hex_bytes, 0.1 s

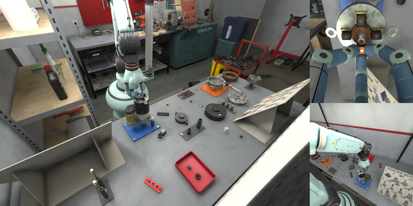R -99 415 547, 0 100 0, 7 0 -100, 6, tips 0 -12 146, 12 7 146, -7 4 146. Base. Camera 658, -1 65 76, 100 1 0

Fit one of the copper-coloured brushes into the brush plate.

8047FE80C800800800FFF800800800800800800800800800800800800
